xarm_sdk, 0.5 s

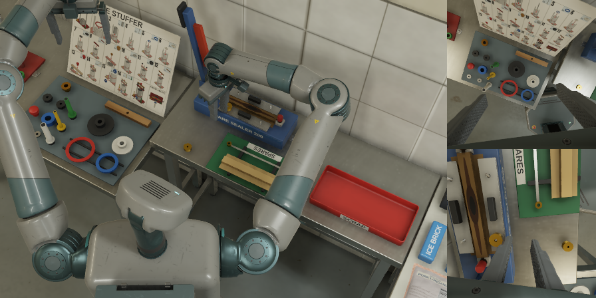R 616 -146 920, 1 3 -100, -73 68 1, 34. L 681 231 1192, 0 0 -100, 0 -100 0, 128. Base. Camera -488 -181 2447, 53 1 -85, 0 -100 -2
right.set_servo_cartesian([615.9, -146.3, 919.6, 179.4, 1.9, -133.2])
right.set_gripper_position(228)
left.set_servo_cartesian([681.2, 230.8, 1192.1, -179.9, 0.1, 0.1])
left.set_gripper_position(850)
base.move(0.0, 0.0, 0.0)

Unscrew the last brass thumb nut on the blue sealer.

right.set_servo_cartesian([656.1, -175.9, 905.1, 178.2, 2.1, -158.6])
left.set_servo_cartesian([681.4, 230.7, 1192.1, -179.9, 0.1, 0.1])
base.move(-0.1, 0.0, 0.0)
